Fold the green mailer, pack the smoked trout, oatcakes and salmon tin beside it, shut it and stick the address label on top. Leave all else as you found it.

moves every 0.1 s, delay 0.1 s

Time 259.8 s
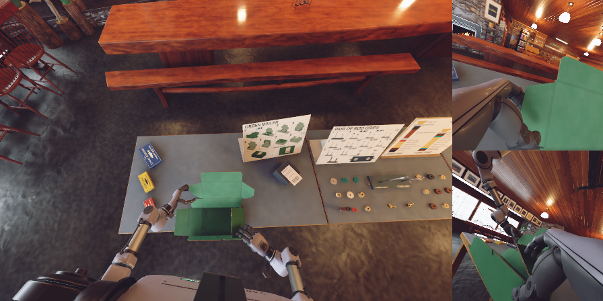C568 R526733215434569530455432558065t515507624i524587625m505587625r486587622l464587609e566643160 L456725270582554517518503402045t515484625i523424625m505424625r487423622l465422610e413641185 E508568

L500493495499502498500t500496500i500505500m500505500r500505500l501504500
L500493496498503498500t500496500i500505500m500505500r500505500l501504500
L500494496498503498500t500496500i500505500m500505500r500505500l501504500
L501494496498502497500t500495500i500499500m500505500r500505500l501504500
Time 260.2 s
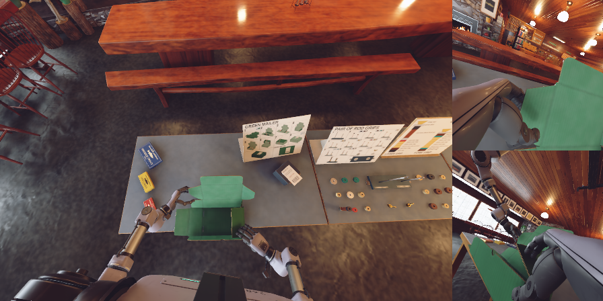C568 R526733215434569530455432558065t515507624i524586625m505587625r486587622l464587609e566643160 L456722268584552512514500401035t515479625i523429625m505430625r487429622l466427610e411640183 E508568

L500494496498502497500t500495500i500498500m500505500r500505500l501504500
L500495496498502498500t500495500m500505500r500505500l501505500
L500495496498503498500t500495500m500505500r500505500l501505500
L501495496498503498500t500495500m500499500r500505500l501505500
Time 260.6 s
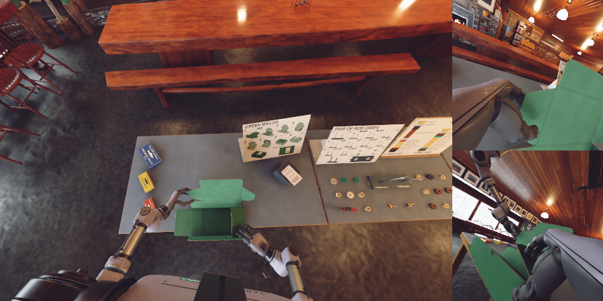C568 R526733215434569530455432558065t515507624i524586625m505587625r486587622l464587609e566643160 L456719266587549508511496401027t515474625i523429626m505436625r488435622l467432610e409638182 E508568

L500496496498502498500t500495500m500498500r500505500l501506500
L500496495499502498500t500495500r500505500l501506500
L501496495499502497500t500495500r501506500l501506500
Ri500499500 L501496496498503497500t500495500r500500499l501506500
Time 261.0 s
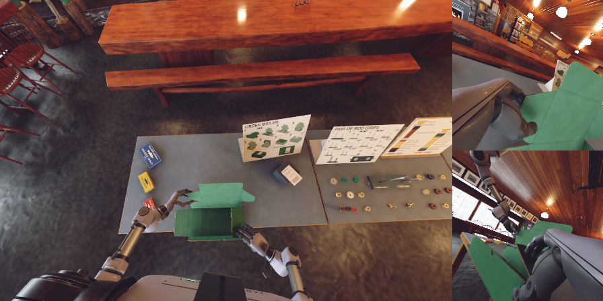C568 R526733215434569530455432558065t515507624i524586625m505587625r486587622l464587609e566643160 L456717264588547503507494400021t515468625i523429626m505435626r488441622l469439610e407637182 E508568

L501496495498503498500t500495500l501506500
L500496495498502498500t500495500r500497500l501506500
L500498495498502498500t500495500r500499500
Lt500495500
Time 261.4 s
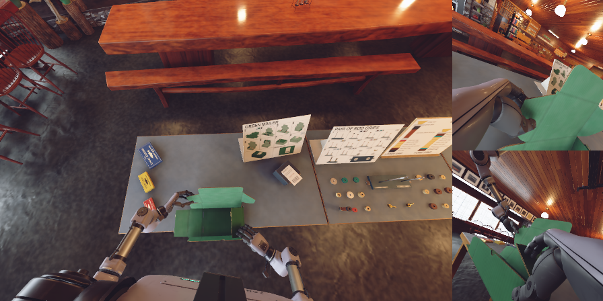C568 R526733215434569530455432558065t515507624i524586625m505587625r486587622l464587609e566643160 L457716262590543499503491401015t515462625i523429626m505435626r488441621l470446610e406636181 E508568

Lt500497499i500503500m500502500r500499500l498491499
Lt501486494i499510498m500506498r500501500l498491500
Lt503474487i499517496m500510497r500503499
Lt505465478i498521492m500512495r500506498l500498500
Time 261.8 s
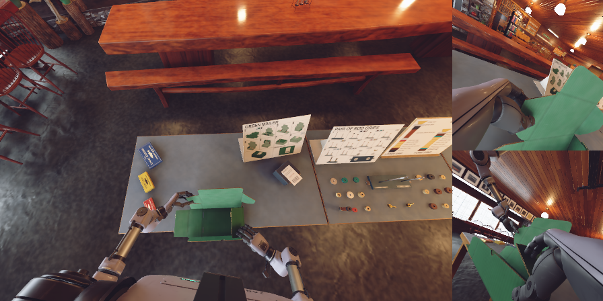C568 R526733215434569530455432558065t515507624i524586625m505587625r486587622l464587609e566643160 L457715261590543497502490401009t515458624i523430626m505436626r488440622l470444609e406636181 E508568

L500499500t505470481i499517494m500511495
Ri500499501 Lm500512495r500506498
Lt505472482
hold
